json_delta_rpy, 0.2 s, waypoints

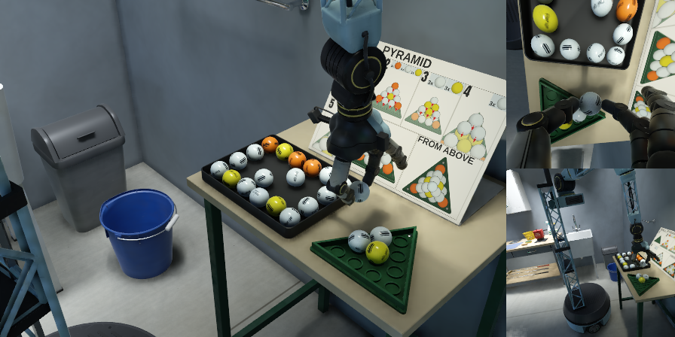R 448 -490 108, 17 -3 -98, 97 -15 18, 37, tips 0 -31 176, 30 96 176, 0 29 178, -30 103 173. Camera -353 -851 736, 66 51 -56, 59 -80 -3

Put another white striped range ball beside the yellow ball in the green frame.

{"arm": {"position": {"x": -16.4, "y": -50.0, "z": -3.3}, "rotation": {"roll": 0.5, "pitch": 0.5, "yaw": 13.0}, "grip": 0.15, "thumb": {"thumb_x": 0.0, "thumb_y": 8.0, "thumb_z": -2.0}, "index": {"index_x": 0.0, "index_y": -1.9, "index_z": 1.0}, "middle": {"middle_x": 0.0, "middle_y": -11.9, "middle_z": -3.3}, "ring": {"ring_x": 0.0, "ring_y": -4.0, "ring_z": 2.0}}}
